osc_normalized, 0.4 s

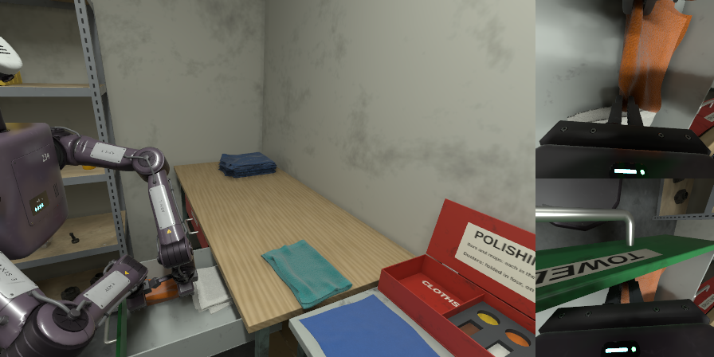R 299 64 729, 1 50 -87, -26 84 48, 12. L 431 95 729, -8 48 -87, -22 85 48, 8. Base. Camera 536 -733 1441, 21 92 -34, 98 -21 3

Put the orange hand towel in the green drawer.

[0.009, -0.055, -0.042, -0.010, -0.002, -0.003, 0.87, 0.009, -0.049, -0.041, -0.012, 0.008, -0.012, 0.91, 0.000, 0.000, 0.000]
